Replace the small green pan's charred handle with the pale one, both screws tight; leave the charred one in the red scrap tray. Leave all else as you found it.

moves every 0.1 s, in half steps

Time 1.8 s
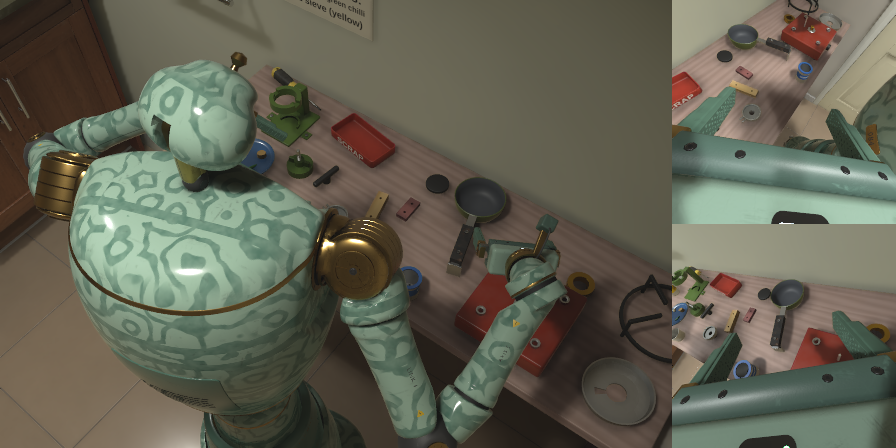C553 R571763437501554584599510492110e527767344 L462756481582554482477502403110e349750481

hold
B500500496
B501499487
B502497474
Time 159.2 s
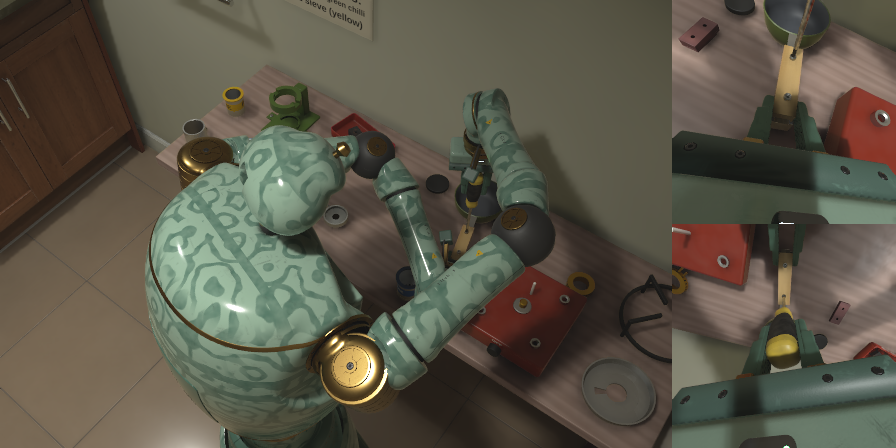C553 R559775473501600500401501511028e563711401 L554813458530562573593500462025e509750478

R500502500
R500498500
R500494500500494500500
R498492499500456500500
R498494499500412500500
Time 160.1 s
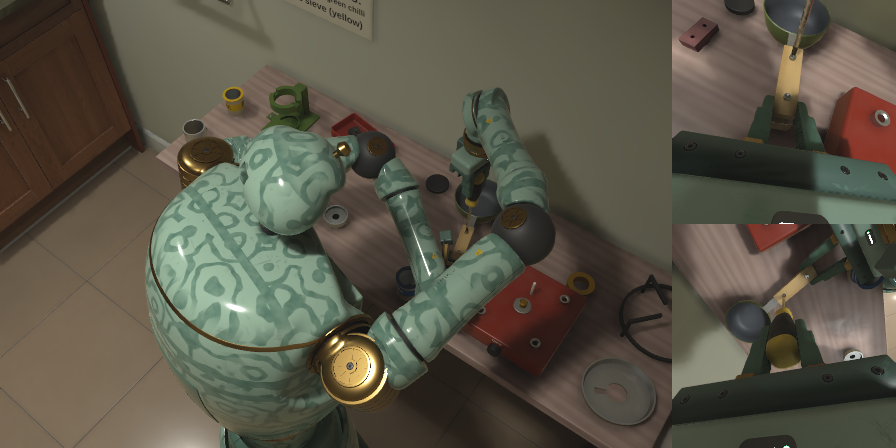C553 R559774473500600500432501427028e563710400 L554813458530562573593500462025e509750478

R499498497498388499500
R499498497498386499500
R498498499500386500500
R498498499500386500500
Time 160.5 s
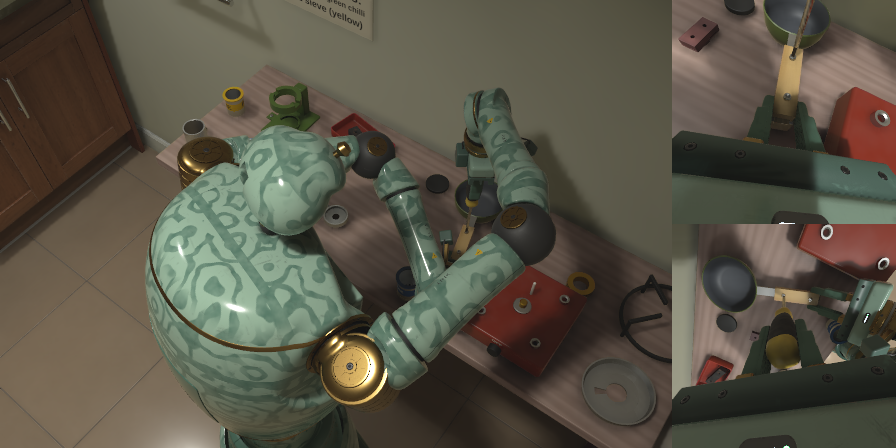C553 R559774473500600500507500400028e563710400 L554813458530562573593500462025e509750478

R499498497501388498500
R501498498501386498500
R501498498500386500500
R500500500498388499500
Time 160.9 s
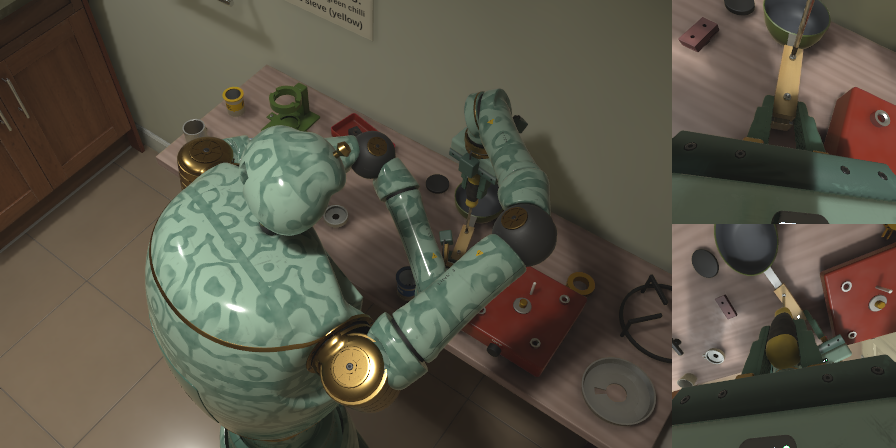C553 R559774472499600500578501437028e563710400 L554813458530562573593500462025e509750478

R500500500498386499500
R500498500500386500500
R501498498500386500500
R501498498501386498500
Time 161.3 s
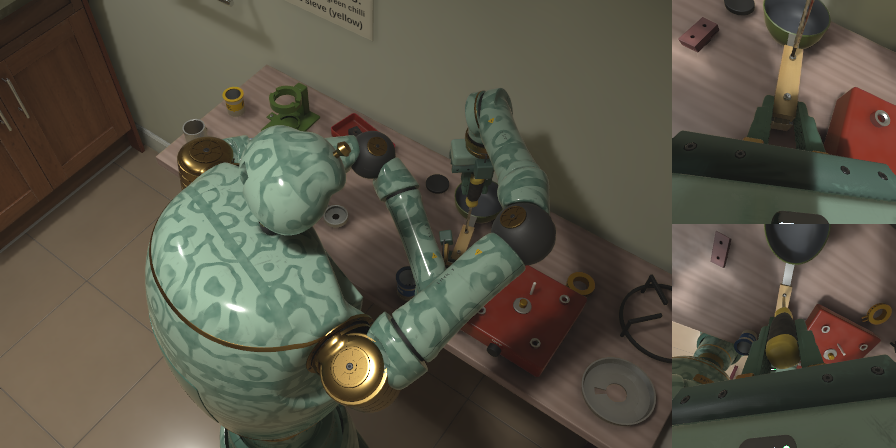C553 R559774472499600500599501515028e563710400 L554813458530562573593500462025e509750478

R500498500501386498500
R500498500498388499500
R500500500498386499500
R499500502498386499500
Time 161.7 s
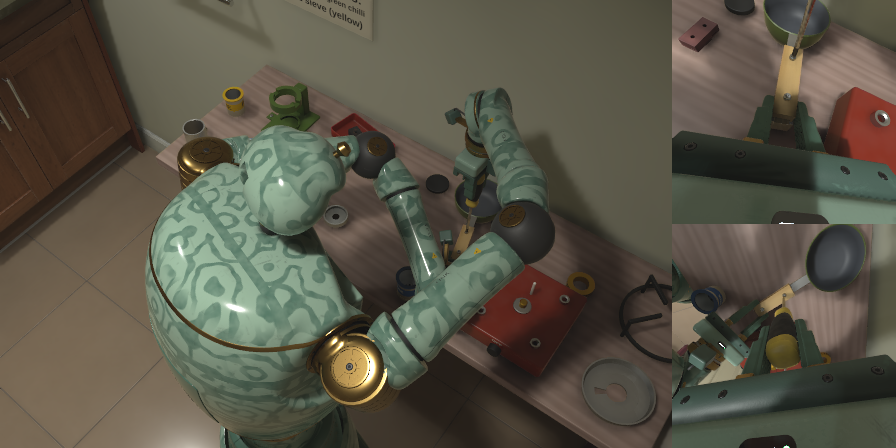C553 R560774472500600500556500583028e562709401 L554813458530562573593500462025e509750478

R500498500500386500500
R500498500500394500500
R500504500500432500500
R498508499498480499500
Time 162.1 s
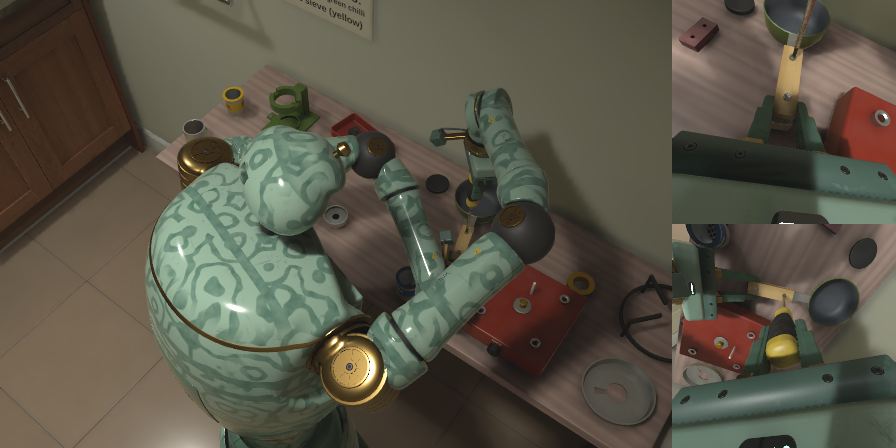C553 R560774473500600500490500599028e562709401 L554813458530562573593500462025e509750478

R498506499500536500500
R499506497500580500500
R499506497499600502500
R499504497499602502500
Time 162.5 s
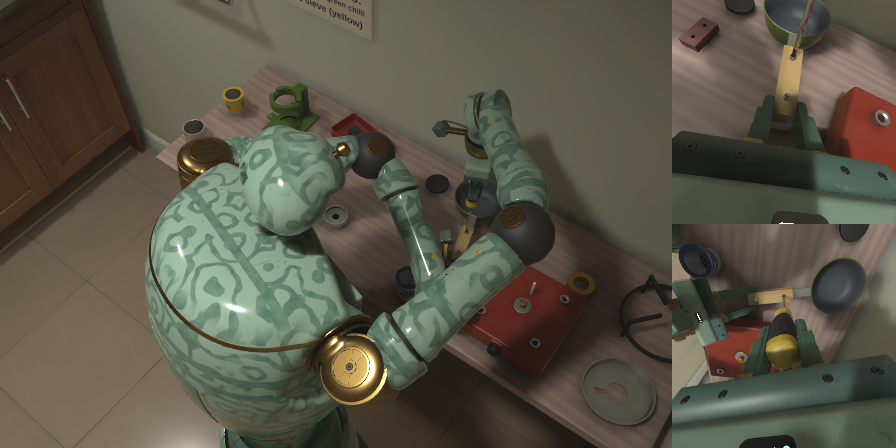C553 R560775473500600500534500594028e563710401 L554813458530562573593500462025e509750478

R499504497499604502500
R499504497499604502500
R496504499499604502500
R496504499500596500500
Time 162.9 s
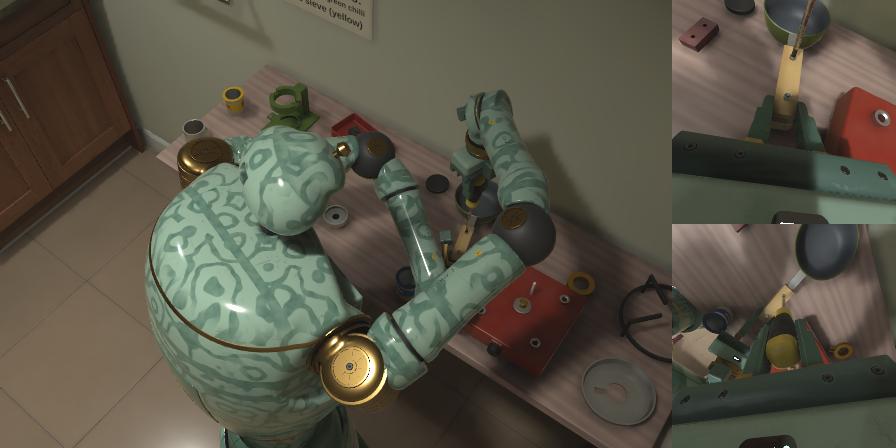C553 R560775472500600500588500547028e563710400 L554813458530562573593500462025e509750478

R496504499500562500500
hold
R500504500499506502500
hold
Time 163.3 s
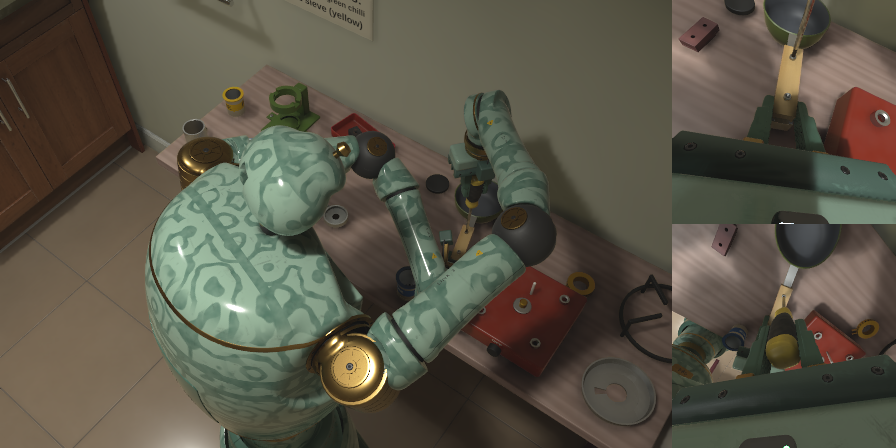C553 R560775472500600500598500522028e563710400 L554813458530562573593500462025e509750478

R498504499
R498504499500508500500
R498504499499546502500
R498504499499588502500
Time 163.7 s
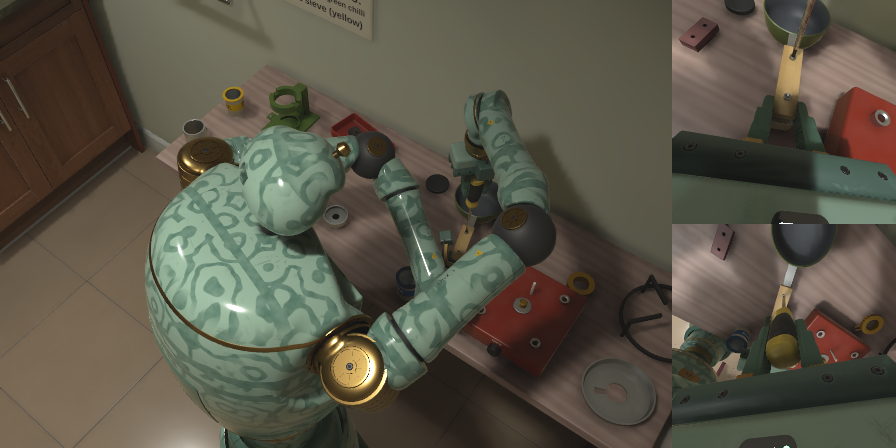C553 R560775472500600500600500508028e563710400 L554813458530562573593500462025e509750478

R496504499499610502500
R496504499500616500500
R496504500499616502500
R497504501499608502500
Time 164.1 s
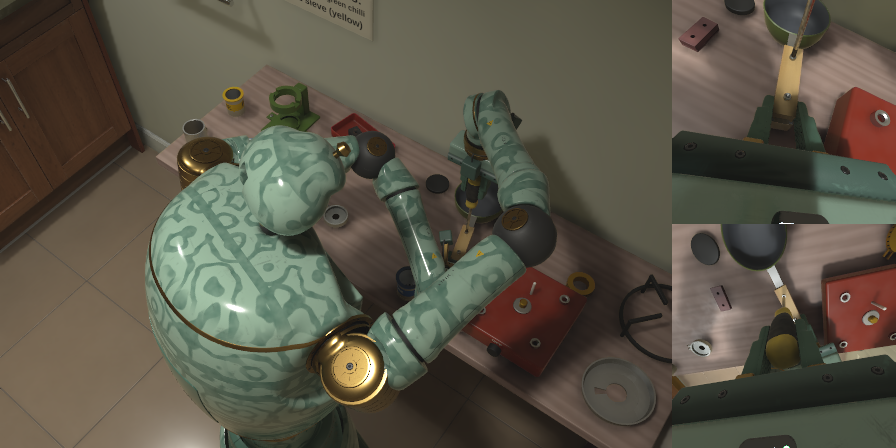C553 R559775472500600500575500434028e563711400 L554813458530562573593500462025e509750478

R498504499499568502500
R498504499500528500500
hold
hold
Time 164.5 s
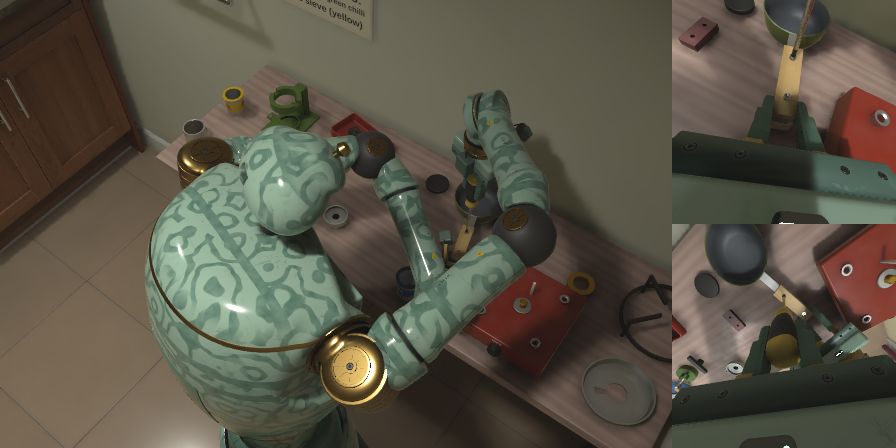C553 R559775473500600500552500414028e563711400 L554813458530561573593500462025e509750478

R500504500499546502500
R500504500501592503500
R497504501502614501500
R497504501500616500500
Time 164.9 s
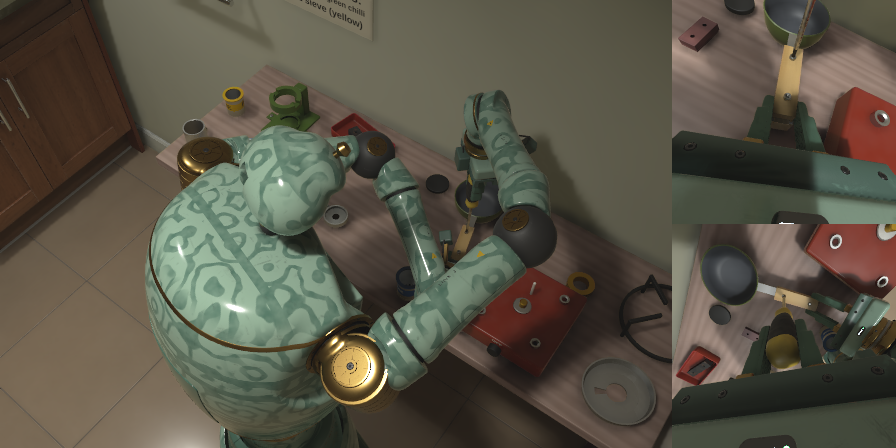C553 R559775473500600501503501400028e563711400 L554813458530561573593500462025e509750478

R499504502499616502500
R500504500501610503500
R500504500502572501500
R498504499500530500500
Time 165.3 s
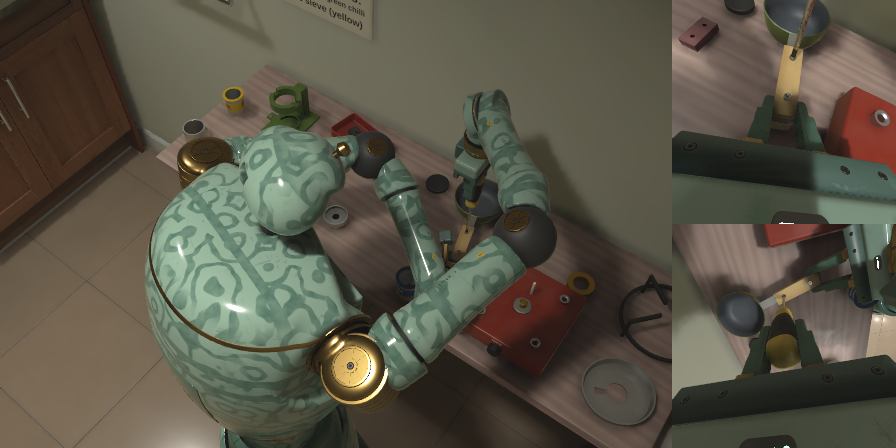C553 R559775473500600501439501421028e564712400 L554813458530561573593500462025e509750478

hold
hold
R500504500500550500500
R500504500502590501500
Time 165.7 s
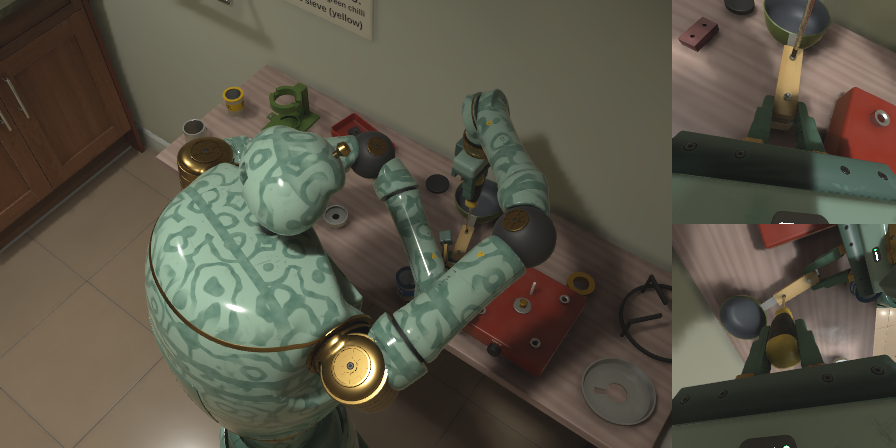C553 R559775473501600500429501430028e563712401 L554813458530561573593500462025e509750478

R500504500501572503500
R500504500499532502500
hold
R500504500
